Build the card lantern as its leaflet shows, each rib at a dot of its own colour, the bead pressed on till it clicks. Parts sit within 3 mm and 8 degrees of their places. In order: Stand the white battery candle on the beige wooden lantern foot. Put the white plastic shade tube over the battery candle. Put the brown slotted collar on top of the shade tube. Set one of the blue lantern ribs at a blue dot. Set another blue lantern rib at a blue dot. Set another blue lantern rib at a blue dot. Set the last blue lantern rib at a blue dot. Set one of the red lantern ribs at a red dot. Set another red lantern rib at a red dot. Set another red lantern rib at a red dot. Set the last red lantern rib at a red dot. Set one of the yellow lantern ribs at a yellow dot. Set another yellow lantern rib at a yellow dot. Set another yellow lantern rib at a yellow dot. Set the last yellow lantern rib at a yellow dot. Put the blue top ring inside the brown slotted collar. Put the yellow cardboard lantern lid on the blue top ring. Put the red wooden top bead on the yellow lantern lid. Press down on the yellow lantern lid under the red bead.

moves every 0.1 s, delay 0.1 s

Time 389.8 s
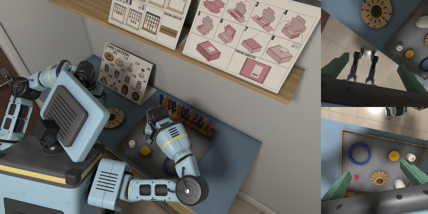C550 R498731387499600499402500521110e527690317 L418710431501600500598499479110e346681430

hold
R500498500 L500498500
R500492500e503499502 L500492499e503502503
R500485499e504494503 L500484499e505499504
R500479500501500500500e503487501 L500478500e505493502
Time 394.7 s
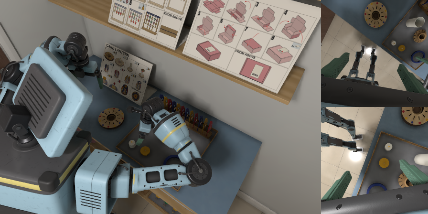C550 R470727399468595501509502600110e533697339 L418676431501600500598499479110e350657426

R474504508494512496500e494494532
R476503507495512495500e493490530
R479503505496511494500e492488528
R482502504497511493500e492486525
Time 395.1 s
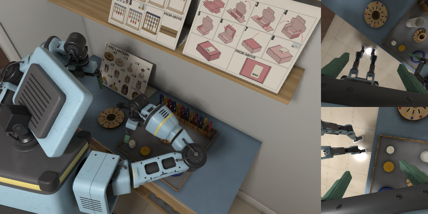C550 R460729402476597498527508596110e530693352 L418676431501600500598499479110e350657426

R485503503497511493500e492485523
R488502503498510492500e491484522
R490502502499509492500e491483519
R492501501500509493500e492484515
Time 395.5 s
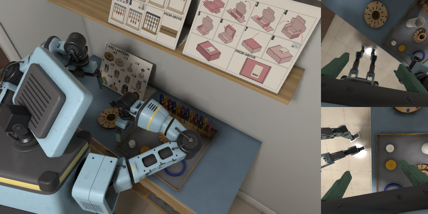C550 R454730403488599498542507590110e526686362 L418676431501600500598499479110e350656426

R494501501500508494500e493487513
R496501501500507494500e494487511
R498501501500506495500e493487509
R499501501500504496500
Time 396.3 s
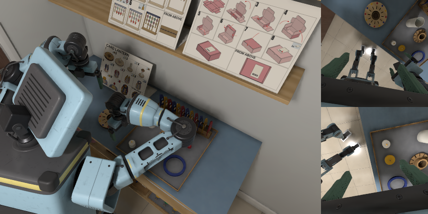C550 R452730403500600500555500583110e522678368 L418676431501600500598499479110e350657426

hold
hold
B504501499
B516503495
R500500502 B532506490
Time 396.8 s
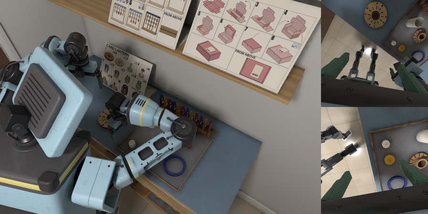C550 R453730404500600501556499583110e522678370 L419676432501600501598499478110e350657429

B544508486
B547508485
B541507487
B528505491
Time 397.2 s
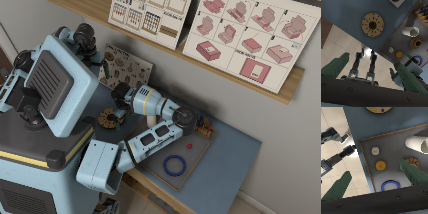C550 R457731423500600500559500581110e525678383 L424677453501600499597499474110e355657449

hold
hold
R499500496500500500460 L498498495 B500500500
R500510497500500500460 L490499500e488495503
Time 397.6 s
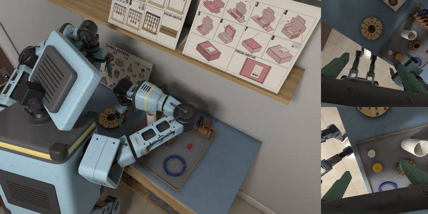C550 R458730424500600500560500580102e525678386 L425676453501600500596499473110e356657452

R501523499500500500460 L479502509e474493505
R501537495 L464501510e458487505
R501545490 L453498505e447482502
R501551489500499500500 L448498505e442478496
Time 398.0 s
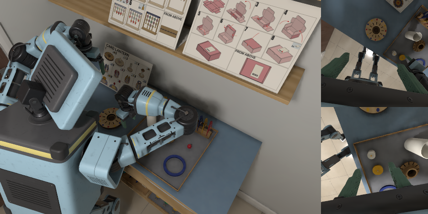C550 R458745422500600500560500580062e526686385 L411676457501600500596499474110e340651454

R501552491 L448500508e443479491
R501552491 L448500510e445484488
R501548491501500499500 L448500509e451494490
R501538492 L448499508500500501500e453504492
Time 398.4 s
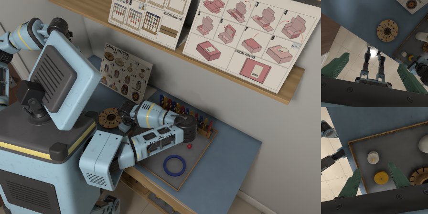C550 R459768418500600500559500581062e527697384 L388676460501600500596499474110e315645450

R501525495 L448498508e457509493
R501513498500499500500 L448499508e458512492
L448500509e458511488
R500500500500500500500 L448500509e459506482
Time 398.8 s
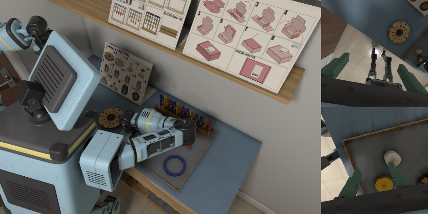C550 R459774416500600500558500581062e526700383 L365676464501600500596499473110e296650446

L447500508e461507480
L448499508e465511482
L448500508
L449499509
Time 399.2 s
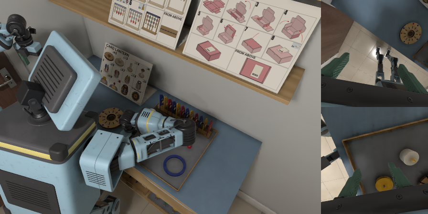C550 R459774416500600500558500581062e526700383 L342676467501600500596499473110e279655437

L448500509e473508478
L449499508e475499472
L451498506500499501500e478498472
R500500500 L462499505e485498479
